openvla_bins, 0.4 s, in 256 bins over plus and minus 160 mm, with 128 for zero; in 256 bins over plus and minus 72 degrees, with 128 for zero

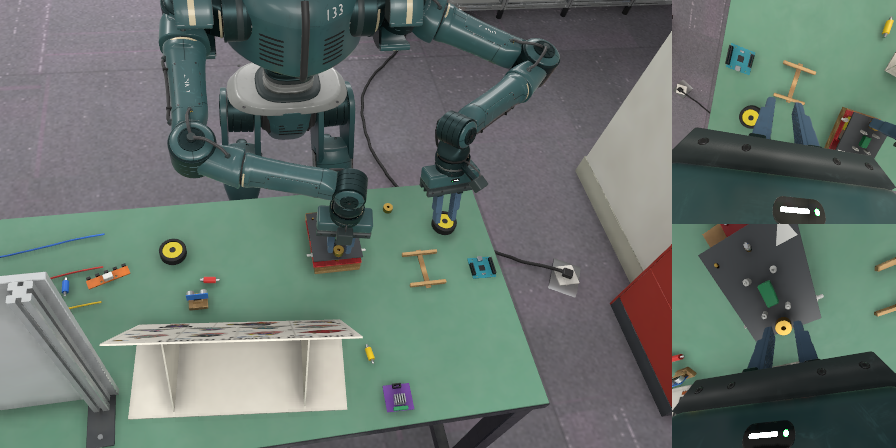R 8 49 1307, -10 56 83, 100 5 8, 28. L 232 -19 1294, 0 78 63, -96 17 -21, 25. Base. Camera 1194, 9 -55 -83

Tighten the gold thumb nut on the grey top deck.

128 129 130 137 79 55 64 128 128 128 128 128 128 58 128 128 128
